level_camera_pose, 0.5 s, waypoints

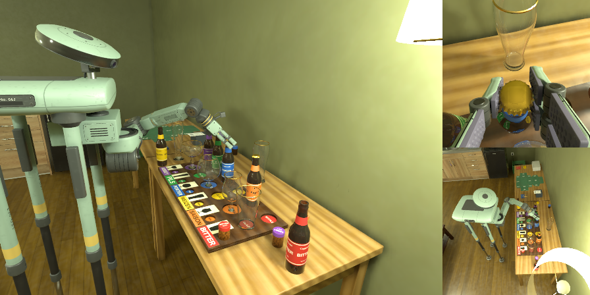R 53 381 1185, 70 70 12, 19 -2 -98, 29. Base. Camera 602, 1 33 95, 100 -2 0
R513595546570570512519498402029 B500500500

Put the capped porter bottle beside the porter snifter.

R513596546570570512519498402052
